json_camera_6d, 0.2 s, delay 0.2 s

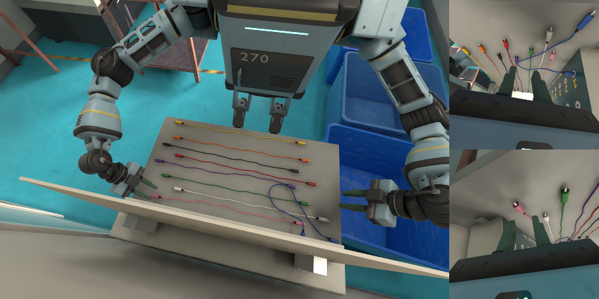R -265 152 731, 56 55 62, 39 -83 39, 30. L 365 152 614, -50 14 86, -42 82 -38, 30. Base. Camera 765, -3 -43 -90
{"right": {"position": [-0.265, 0.152, 0.731], "rotation": [-0.733, -0.026, 0.679, 0.389, -0.835, 0.389], "gripper": 0.030}, "left": {"position": [0.365, 0.152, 0.614], "rotation": [0.761, 0.547, 0.350, -0.417, 0.825, -0.382], "gripper": 0.030}, "base": [0.000, 0.000, 0.000]}

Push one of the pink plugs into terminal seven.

{"right": {"position": [-0.266, 0.171, 0.758], "rotation": [-0.735, -0.027, 0.677, 0.389, -0.835, 0.389], "gripper": 0.030}, "left": {"position": [0.365, 0.152, 0.615], "rotation": [0.761, 0.547, 0.350, -0.417, 0.825, -0.382], "gripper": 0.030}, "base": [0.000, 0.000, 0.000]}
